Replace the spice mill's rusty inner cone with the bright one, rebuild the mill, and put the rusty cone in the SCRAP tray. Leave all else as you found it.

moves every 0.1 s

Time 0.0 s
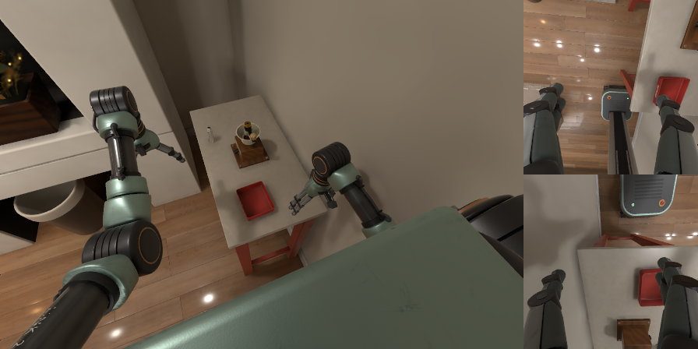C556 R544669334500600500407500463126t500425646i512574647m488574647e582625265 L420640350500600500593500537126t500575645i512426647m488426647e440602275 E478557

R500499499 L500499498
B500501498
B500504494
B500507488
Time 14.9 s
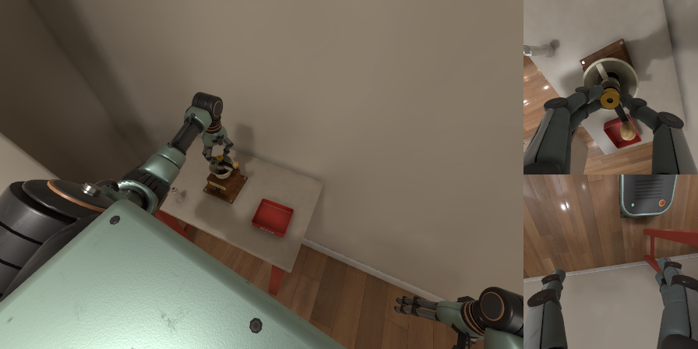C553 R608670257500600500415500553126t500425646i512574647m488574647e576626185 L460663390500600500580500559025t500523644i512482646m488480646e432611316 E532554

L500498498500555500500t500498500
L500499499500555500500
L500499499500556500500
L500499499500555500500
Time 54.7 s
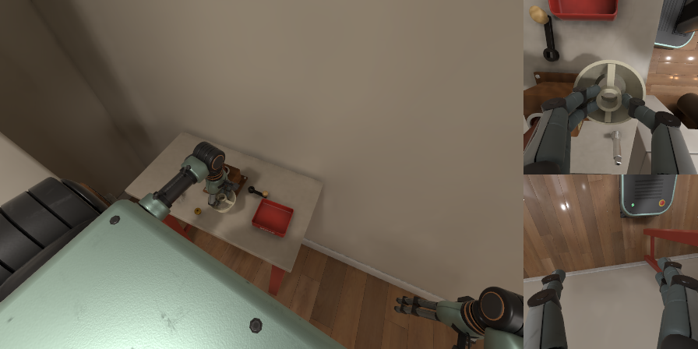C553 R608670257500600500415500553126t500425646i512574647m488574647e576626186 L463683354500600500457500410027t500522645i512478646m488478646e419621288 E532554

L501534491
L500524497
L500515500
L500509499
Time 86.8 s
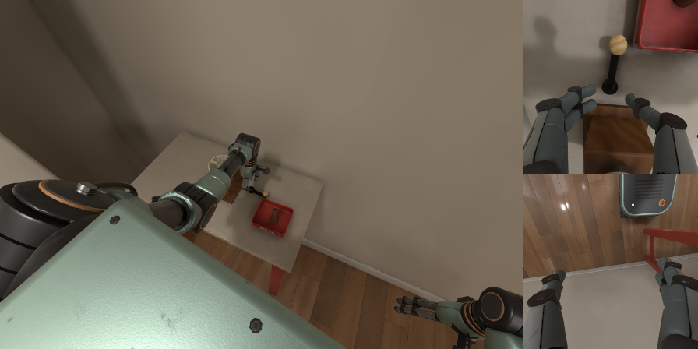C553 R608670257500600500415500553126t500425646i512574647m488574647e575625185 L489697382500600500462499407041t500529645i512471647m488472646e459617311 E532554

hold
hold
L500504499t500498500i500502500m500501500
L500509499t500492498i500507498m500506499
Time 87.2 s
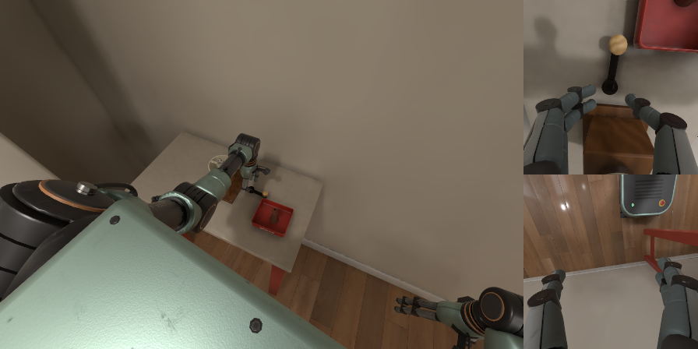C553 R608670257500600500415500553126t500425646i512574647m488574647e576625185 L489698382500600500462500407040t500529645i512471647m488472646e459617311 E532554

L500517499t500498500i500502500m500502500
L499522499t500491498i500508499m500508499
L499519499t500502501i500499501m500499501
L500512499t500502501i500499500m500499500
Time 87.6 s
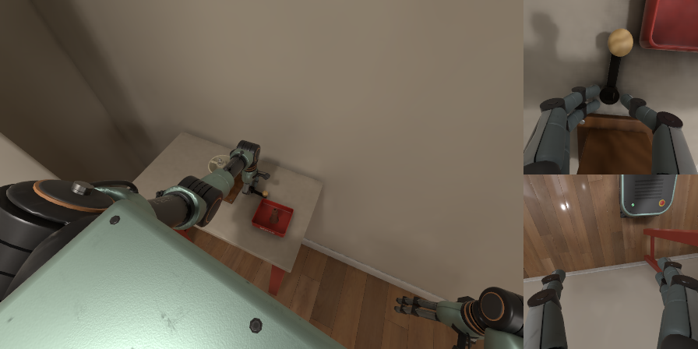C553 R608670257500600500415500553126t500425646i512574647m488574647e576626185 L489706382500600499462499407028t500522644i512477646m488477646e463614314 E532554

L500505499
Li500499500m500499500
hold
hold
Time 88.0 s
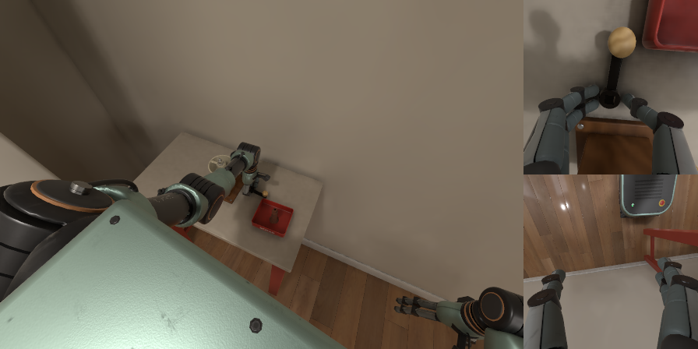C553 R608670257500600500415500553126t500425646i512574647m488574647e576626185 L489708382500600500462500407033t500526645i512475646m488475646e464613315 E532554

Lt500496500i500503500m500503500
Li500504500m500504500
Lt500495500
Lt500495500i500504500m500504500
Lt500495500i500504500m500504500
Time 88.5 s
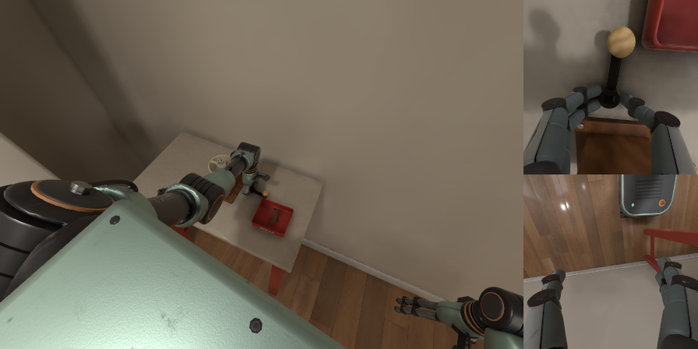C553 R608670257500600500415500553126t500425646i512574647m488574647e576626186 L489708382500600500462500407025t500521645i512479646m488479646e464613315 E532554

Lt500495500i500504500m500504500
Lt500500499i500504500m500499500
Lt500495498i500502499m500503499
Lt500486495i500508497m500509497
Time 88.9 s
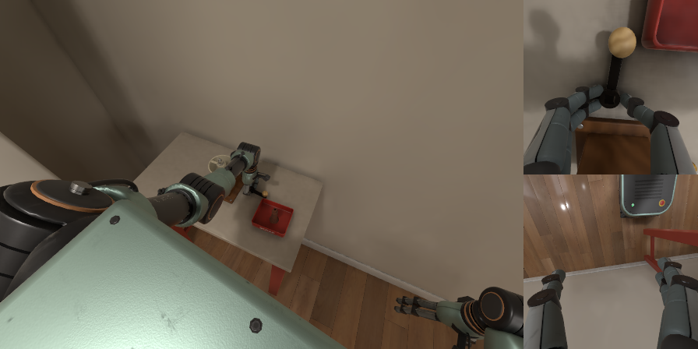C553 R608670257500600500415500553126t500425646i512574647m488574647e576626186 L489708382500600500462500407023t500521645i512482646m488480646e464613315 E532554

Lt500480492i500512495m500514495
L499498499t500485494i500510496m500512496
L499494499i500510497
L499487499t500487495
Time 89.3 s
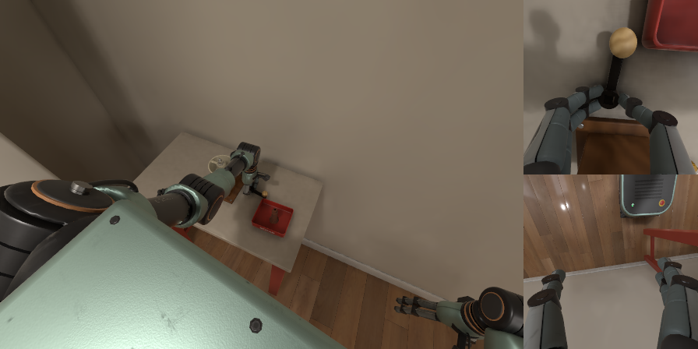C553 R608670257500600500415500553126t500425646i512574647m488574647e575625185 L489707382500600500462500407020t500518645i512482646m488480646e463614315 E532554

L498475499
L497464499
L494455500
L491450501t500485494i500512496m500514496
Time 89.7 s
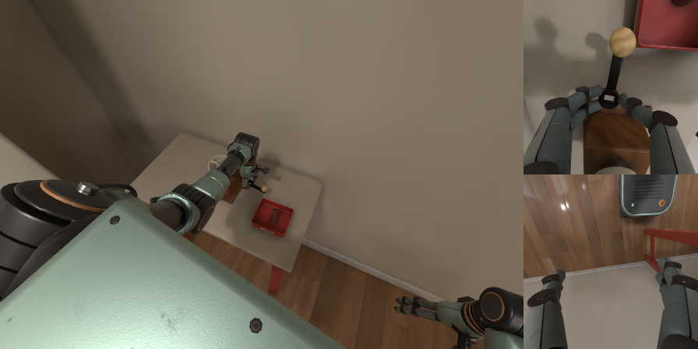C553 R608670257500600500415500553126t500425646i512574647m488574647e575625185 L488696382500600500462500407020t500518645i512482646m488480646e457618310 E532554

L486448503500499500500t500483493i500514495m500515495
L483450504t500481492i500515494m500517494
L478454505
L473456506
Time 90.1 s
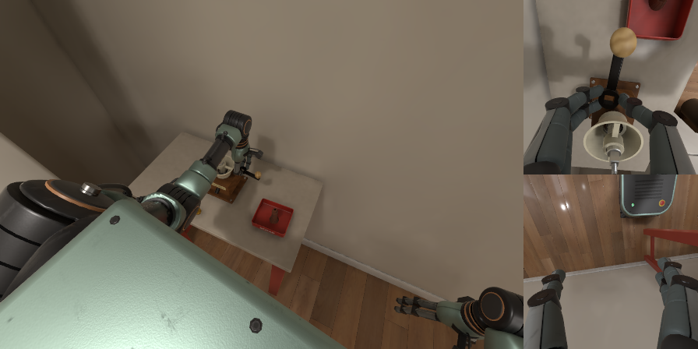C553 R608670257500600500415500553126t500425646i512574647m488574647e576625185 L481672384500600501463500407019t500518645i512482646m488481646e447617311 E532554

L468458507500499499500
L465465507
L464475508
L468487507
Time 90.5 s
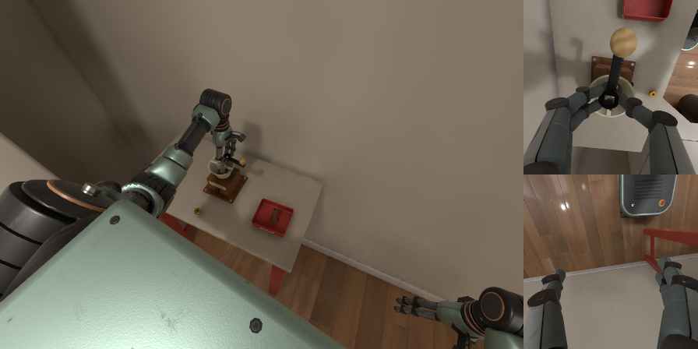C553 R608670257500600500415500553126t500425646i512574647m488574647e576625185 L466657387500600501464501407019t500518645i512482646m488481646e433611315 E532554

L479498505
L489505502
L497505500500499500500
hold
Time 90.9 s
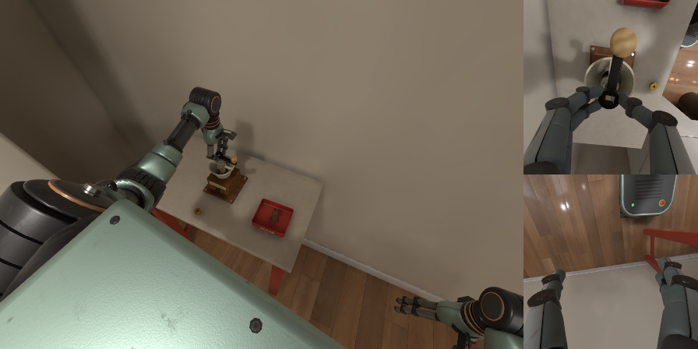C553 R608670257500600500415500553126t500425646i512574647m488574647e576626185 L460658389501600500464500407019t500518645i512482646m488481646e429610316 E532554

hold
hold
L499502498500498500500
L499506498500496500500
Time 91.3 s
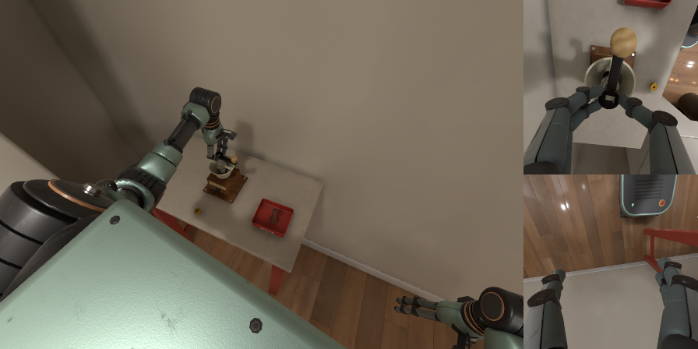C553 R608670257500600500415500553126t500425646i512574647m488574647e576626185 L460659389500600500466500406019t500518645i512482646m488481646e429610316 E532554

L500510498500496500500
L501511498
L500511498
L499510499
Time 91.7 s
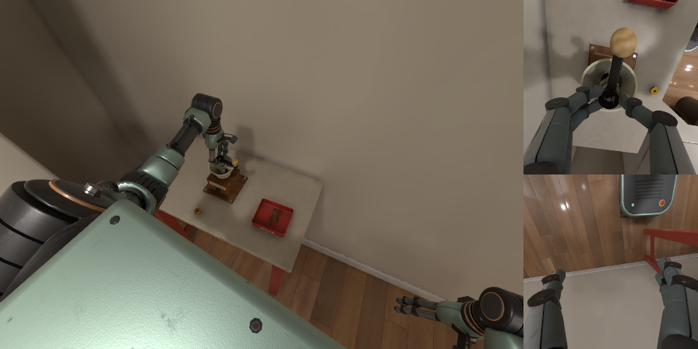C553 R608670257500600500415500553126t500425646i512574647m488574647e576626185 L460664389500600500469500405019t500518645i512482646m488481646e430611315 E532554

L499508499
L500506499
L500503499
hold
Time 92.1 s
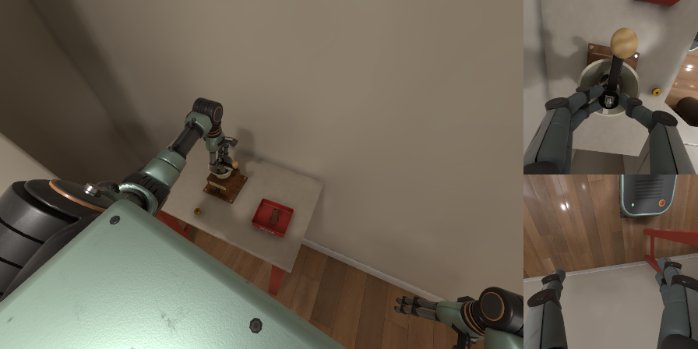C553 R608670257500600500415500553126t500425646i512574647m488574647e576625185 L460667389500600500469500405019t500518645i512483646m488481646e431612314 E532554

hold
L500500499500499500500t500486494i500511496m500513496
L500500499500498500500t500495499i500504499m500504499
Lt500501500i500499500m500499500
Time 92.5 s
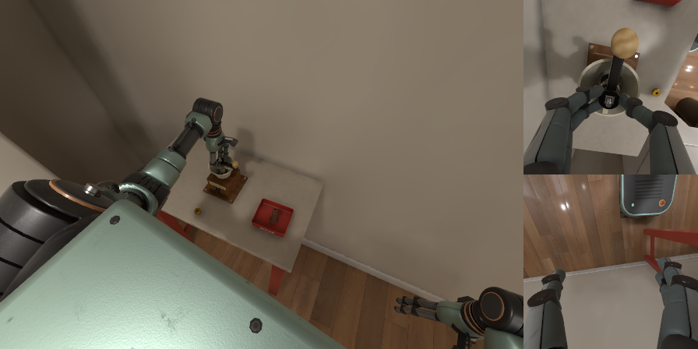C553 R608670257500600500415500553126t500425646i512574647m488574647e576626186 L460667389500600500470500405020t500519645i512483646m488481646e431612314 E532554

L500499499500499500500t500502500i500498500m500498500
L499494499t500503500i500497500m500497500
L499488499500499500500t500504500i500496500m500496500
L499478498500498500500t500506500i500494500m500495500
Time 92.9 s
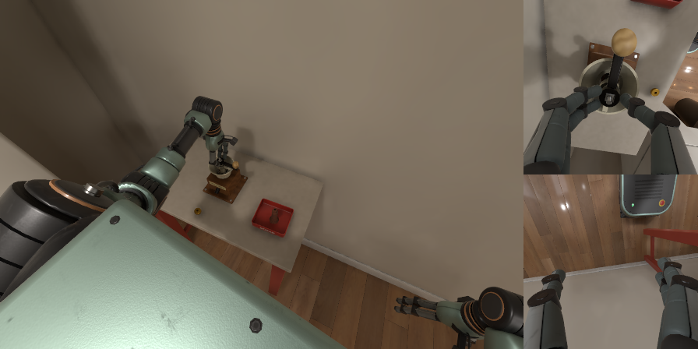C553 R608670257500600500415500553126t500425646i512574647m488574647e576626185 L460665389500600500472500404027t500522645i512479646m488477646e431611314 E532554

L497472495500497500500
L491478488500494500500
L485489479500491500500i500498500
L479505472500487500500
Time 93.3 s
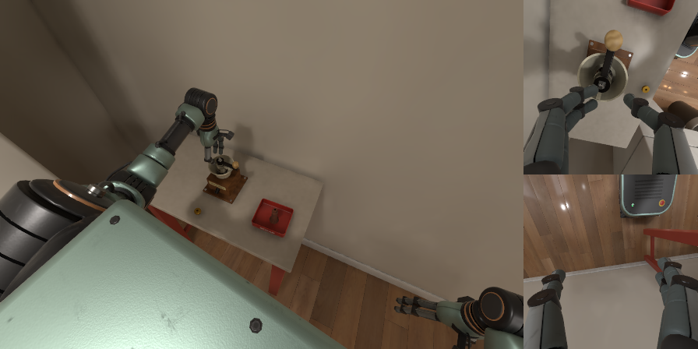C553 R608670257500600500415500553126t500425646i512574647m488574647e575625185 L457657384500600500480500402036t500527645i512474646m488474646e422609313 E532554

L476517469500484500500
L477525470499483500500
L480527473500483499500
L482529475500482499500
